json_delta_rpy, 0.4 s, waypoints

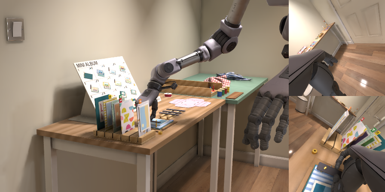R 363 -451 31, -2 -1 -100, 93 38 -2, 5, tips 15 31 108, 22 58 109, 5 45 64, -12 42 57, -28 40 52. L 593 425 239, 0 0 -100, -100 0 0, 96, tips 15 12 123, 26 -105 124, 5 -106 125, -16 -106 122, -40 -102 103. Base. Camera 1124 891 439, -47 -86 -19, -88 48 1

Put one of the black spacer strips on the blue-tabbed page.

{"right": {"position": {"x": -0.3, "y": 0.1, "z": -20.2}, "rotation": {"roll": -1.4, "pitch": 1.7, "yaw": 0.0}, "grip": 0.00, "thumb": {"thumb_x": 2.3, "thumb_y": 4.3, "thumb_z": -1.2}, "index": {"index_x": 0.0, "index_y": -2.7, "index_z": -0.3}, "middle": {"middle_x": 0.0, "middle_y": 0.0, "middle_z": 0.3}, "ring": {"ring_x": 0.2, "ring_y": -0.4, "ring_z": 0.2}, "little": {"little_x": 0.2, "little_y": 0.1, "little_z": -0.1}}, "left": {"position": {"x": 0.3, "y": -0.3, "z": 0.0}}, "base": {"forward": 0.0, "left": -0.3, "turn_left": 0.0}}
